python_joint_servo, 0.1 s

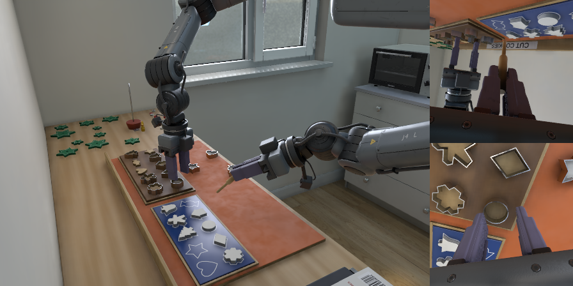R joints 68 46 -106 88 -58 -14 14, 444 -297 62, 0 0 -100, -90 -43 0, 40. L joints 45 24 -116 104 39 -38 46, 372 -95 132, 63 -62 -46, 71 71 1, 11. Torso joints 769. Base. Camera 744 485 499, -44 -81 -39, -88 48 -3
right.servo_j([1.195, 0.808, -1.843, 1.538, -1.013, -0.237, 0.249])
right.gripper.move(0.040)
left.servo_j([0.782, 0.414, -2.027, 1.813, 0.684, -0.669, 0.804])
left.gripper.move(0.011)
torso.move(0.769)
base.move(0.000, 0.000, 0.000)

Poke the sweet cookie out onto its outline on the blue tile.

right.servo_j([1.176, 0.886, -1.846, 1.684, -1.010, -0.305, 0.534])
left.servo_j([0.776, 0.409, -2.026, 1.810, 0.696, -0.675, 0.798])
left.gripper.move(0.000)
